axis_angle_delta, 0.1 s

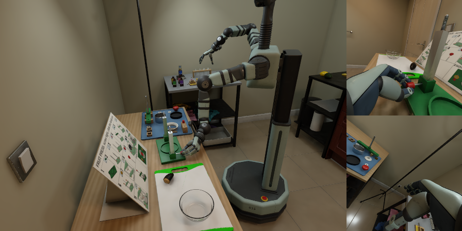R 464 -233 1158, 6 10 -99, 98 17 8, 81, tips 13 -10 103, 18 89 104, 3 90 105, -11 90 102. L 392 592 876, 69 58 -44, 57 -80 -16, 8, tips 13 -27 104, 20 -49 106, 5 -47 105, -8 -36 47. Base. Camera 81 1391 1529, 36 -82 -45, -93 -37 -7

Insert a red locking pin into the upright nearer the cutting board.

right position: 0.0 0.0 0.0; rotation: 0.99 -0.15 -0.05 0.1
left position: 0.5 0.3 0.0; gripper: 0.0; thumb: 0.3 -1.9 -0.7; index: -0.1 1.2 -0.5; middle: 0.0 0.7 -0.3; ring: 0.0 0.0 0.0
base: 0.0 0.0 0.0
